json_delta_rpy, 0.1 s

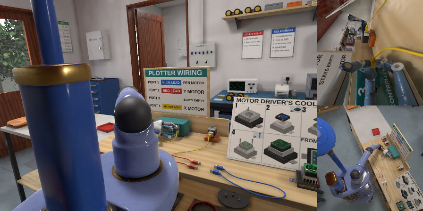R 623 135 53, 44 -88 -17, 32 33 -89, 12, tips 0 -5 141, 10 14 144, 18 -10 95. Base. Camera -386 -362 485, 83 51 -24, 51 -86 -6

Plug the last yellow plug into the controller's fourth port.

{"arm": {"grip": 0.00}}
